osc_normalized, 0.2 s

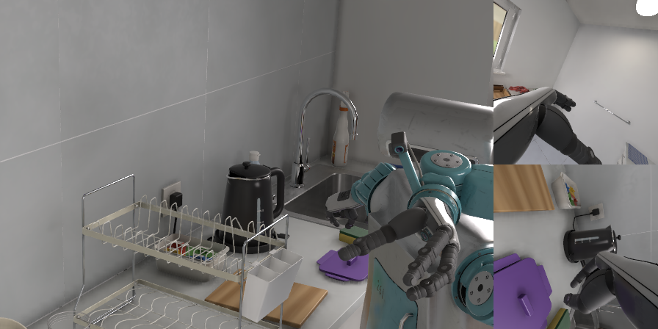R -21 -656 125, -32 -45 -84, 80 -60 1, 6, tips 15 32 124, 16 62 125, 7 43 74. L 387 478 564, 89 30 -34, 27 -95 -13, 96, tips 15 12 123, 21 -106 124, 4 -106 125. Base. Camera 750 1255 956, -24 -92 -32, -97 24 5

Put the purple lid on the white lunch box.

[-0.142, 0.010, -0.160, 0.015, 0.008, -0.130, 0.88, 0.000, 0.000, 0.000, 0.000, 0.000, 0.000, 0.000, 0.000, 0.000, 0.000, 0.000, 0.000, 0.000, 0.000, 0.000, -1.00, 0.000, 0.000, 0.000, 0.000, 0.000, 0.000, 0.000, 0.000, 0.000, 0.000, 0.000, 0.000]
